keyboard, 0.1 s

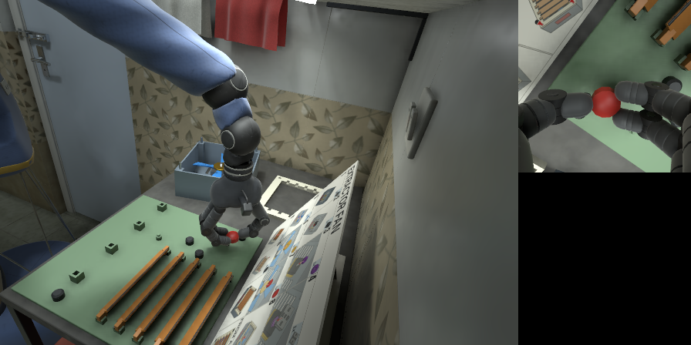R -9 479 508, 1 100 -1, -96 1 -27, 19, tips 0 -23 157, 15 19 160, -15 19 160. Base. Camera 521, 6 50 86, 99 -11 0

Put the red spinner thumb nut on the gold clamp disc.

> a4 r11 w18 q6 x15
